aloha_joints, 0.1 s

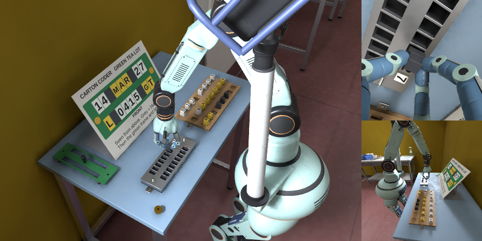R joints -34 19 128 -9 27 29, 297 210 57, 0 0 -100, 98 21 0, 11, tips 0 -26 147, 7 3 145, -6 4 146. Torso joints 283. Base. Camera -329 809 1049, 48 -52 -71, -74 -68 0
[-0.590, 0.336, 2.234, -0.156, 0.473, 0.515, 0.07, 0.000, -0.026, 0.147, 0.007, 0.003, 0.145, -0.006, 0.004, 0.146, 0.283, 0.000, 0.000, 0.000]

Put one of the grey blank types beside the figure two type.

[-0.590, 0.342, 2.226, -0.156, 0.483, 0.524, 0.00, 0.000, -0.015, 0.143, -0.001, -0.003, 0.140, 0.003, -0.003, 0.140, 0.283, 0.000, 0.000, 0.000]
